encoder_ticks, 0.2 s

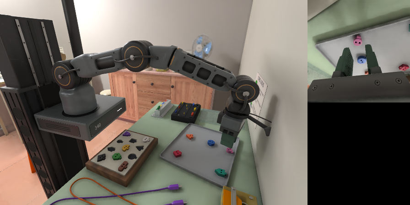R joints -1 70 42 1 71 22, 684 10 50, -5 2 -100, -37 -93 0, 29. Torso joints 468. Base. Camera 586 -482 377, -31 87 -39, 94 33 -2
2042,2840,2523,2062,2858,2296,29,468,0,0,2048

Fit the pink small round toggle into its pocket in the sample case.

2042,2847,2521,2062,2853,2295,29,467,0,0,2048
